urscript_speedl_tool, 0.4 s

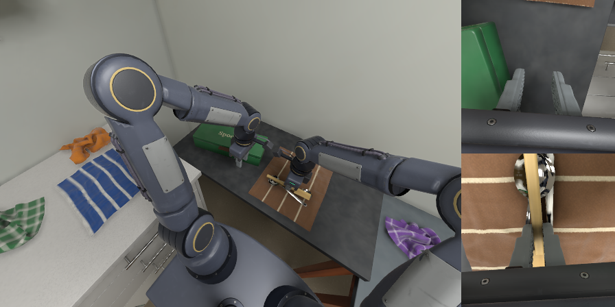R 230 595 305, 0 100 0, 52 0 85, 11. L 45 546 388, 0 100 0, -59 0 -81, 32. Base. Camera 629, 0 79 61, 100 0 0

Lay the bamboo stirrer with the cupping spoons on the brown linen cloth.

speedl(in_tool([0.000, 0.000, 0.001, 0.00, 0.00, -0.01]), a=5) # right
rq_move(195) # right
speedl(in_tool([0.000, 0.000, 0.000, 0.00, 0.00, 0.00]), a=5) # left
rq_move(181) # left
set_base([0.000, 0.000, 0.000])
